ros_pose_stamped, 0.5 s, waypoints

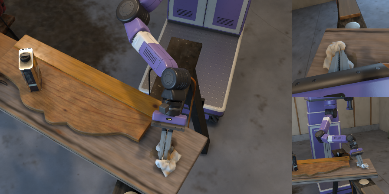R 1029 65 816, 74 7 -67, 10 -99 0, 3. Camera 1563 176 1959, -54 -17 -83, -30 95 0
pose: {position: {x: 1.0292, y: 0.0646, z: 0.8165}, orientation: {x: -0.913, y: -0.047, z: -0.405, w: 0.020}}
gripper: {position: 0.0031}

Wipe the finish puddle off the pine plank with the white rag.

pose: {position: {x: 1.0068, y: 0.0797, z: 0.8132}, orientation: {x: -0.913, y: -0.048, z: -0.404, w: 0.020}}
gripper: {position: 0.0050}
